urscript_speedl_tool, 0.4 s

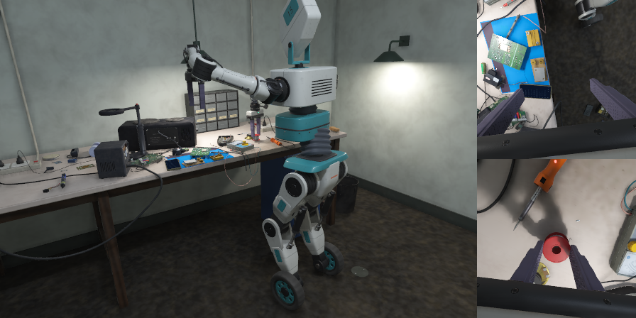R 97 517 2099, 0 100 0, -67 0 -75, 50. L -220 229 1604, 0 100 0, 51 0 -86, 128. Base. Camera 566, -1 31 95, 100 4 0

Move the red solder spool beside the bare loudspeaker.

speedl(in_tool([0.000, 0.000, 0.028, 0.00, 0.01, 0.00]), a=5) # right
rq_move(120) # right
speedl(in_tool([0.000, 0.000, 0.000, 0.00, 0.00, 0.00]), a=5) # left
rq_move(0) # left
set_base([0.000, 0.000, 0.000])
